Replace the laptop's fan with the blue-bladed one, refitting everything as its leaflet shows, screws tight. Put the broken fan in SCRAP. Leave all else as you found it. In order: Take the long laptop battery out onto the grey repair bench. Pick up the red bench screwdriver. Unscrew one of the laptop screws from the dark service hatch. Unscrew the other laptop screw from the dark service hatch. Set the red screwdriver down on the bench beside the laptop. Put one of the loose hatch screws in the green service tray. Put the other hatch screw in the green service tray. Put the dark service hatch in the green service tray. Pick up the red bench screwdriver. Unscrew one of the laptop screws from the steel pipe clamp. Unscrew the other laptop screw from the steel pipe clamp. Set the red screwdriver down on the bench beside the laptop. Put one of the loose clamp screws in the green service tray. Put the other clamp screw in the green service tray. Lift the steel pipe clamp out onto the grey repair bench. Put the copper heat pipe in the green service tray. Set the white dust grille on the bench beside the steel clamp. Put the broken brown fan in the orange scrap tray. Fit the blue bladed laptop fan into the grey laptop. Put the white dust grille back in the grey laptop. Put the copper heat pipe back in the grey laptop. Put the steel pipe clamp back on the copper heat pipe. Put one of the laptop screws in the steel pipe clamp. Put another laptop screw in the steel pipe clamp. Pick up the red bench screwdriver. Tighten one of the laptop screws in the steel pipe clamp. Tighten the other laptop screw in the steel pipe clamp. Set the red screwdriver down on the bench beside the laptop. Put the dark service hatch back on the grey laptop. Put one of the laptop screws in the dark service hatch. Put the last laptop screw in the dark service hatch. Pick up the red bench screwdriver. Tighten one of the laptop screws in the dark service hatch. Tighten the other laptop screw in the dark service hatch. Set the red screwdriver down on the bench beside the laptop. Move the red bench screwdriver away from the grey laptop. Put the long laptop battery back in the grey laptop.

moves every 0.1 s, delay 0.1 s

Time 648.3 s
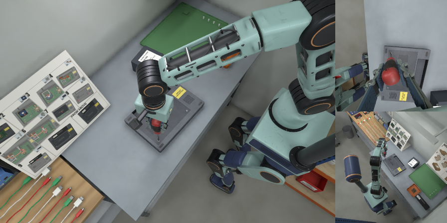C563 R491675324500600500412500547031e572575337

R501501498500558501500
R500501498500557500500
R500501499500558500500
R500501499500557501500
R500501498500558501500
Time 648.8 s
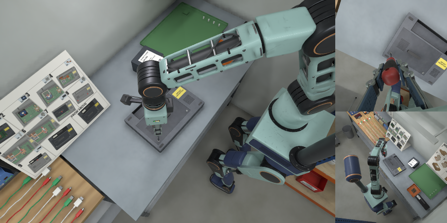C563 R491675323500600500501500600031e573575332

R499501499500557500500e501502487
R499501499500558500500
R499501499500558501500
R499501499500557501500
R498501499500558500500
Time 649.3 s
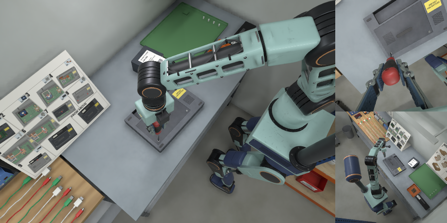C563 R491675323500600500589500546031e574576326

R498501499500558500500
R499501500500557501500
R499501500500557501500
R499501500500553500500
R499501500500533500500
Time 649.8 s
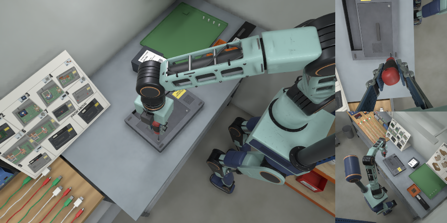C563 R491675323500600500583500444031e574577321

hold
R500501499500502500500
R500501499500500500500
hold
R500501500
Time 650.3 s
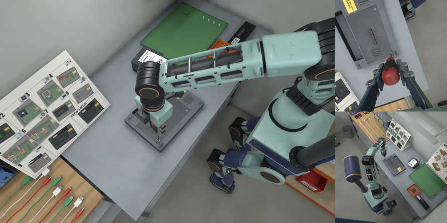C563 R490675322500600500570500429031e574577319

R499497500
R499494500500496500500
R500494500500476500500e501499502
R501498500500454500500
R501500500499445500500
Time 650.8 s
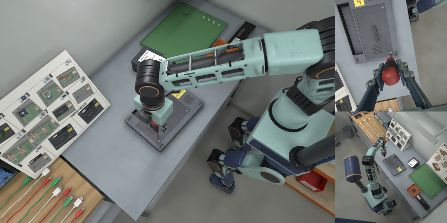C563 R490674322500600500586500449031e574577319

R501500500499444499500
R502499500500442500500
R502500500500442500500
R502499501499442500500
R500499501499442500500
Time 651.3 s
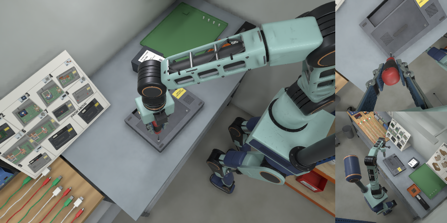C563 R491674322500600500586500551031e574575326

R500500501500443500500
R501500501500442500500
R500500502500443499500
R500500502500443500500e498500506
R499500501500442500500
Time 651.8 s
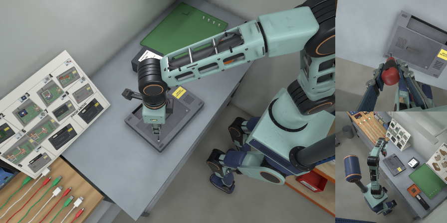C563 R491674323500600500496500600031e574575332

R500499501500442500500
R499499502500443500500
R499500501499442500500
R499500500499443499500
R499500500500443500500
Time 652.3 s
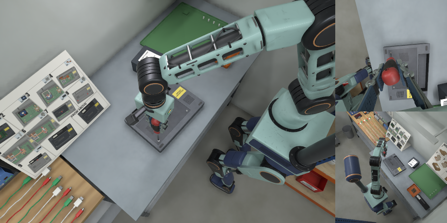C563 R491674324500600500409500542031e573575336

R498500500500443500500
R499500500500443500500
R498500499500442500500
R499500499499446500500e498501506
R500503500499466500500
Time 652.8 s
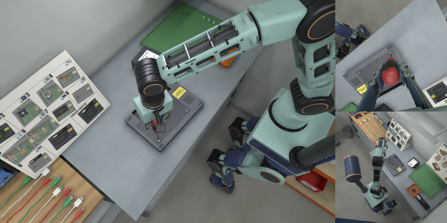C563 R490674323500600500420500440031e571575342

R500506500500492500500
R500505500500522500500
R500502500500546501500
R501501500500556501500
R501501500501558501500
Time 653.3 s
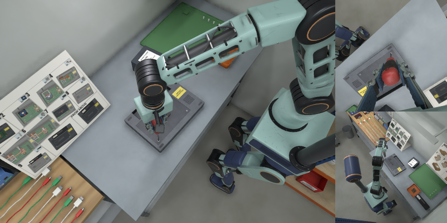C563 R491675324500600500407500463031e571576341

R501501499500559500500
R501501500500557500500
R501501499500557501500
R501501499500558501500
R500501499500557500500e502500487
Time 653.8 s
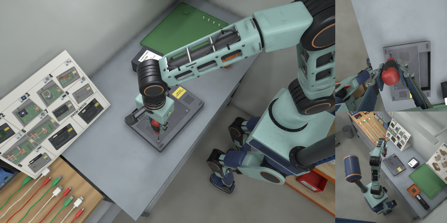C563 R491675324500600500424500565031e573575336

R500501499500558500500
R500501498501557501500
R500501498500556501500
R499501499500557501500
R499501499500558501500
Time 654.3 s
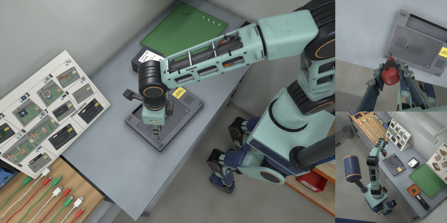C563 R491675323500600500522500598031e574575330

R499501499500558501500
R499501499500557501500
R498501499500557500500
R498501499500558500500
R499501499501557501500e501503485
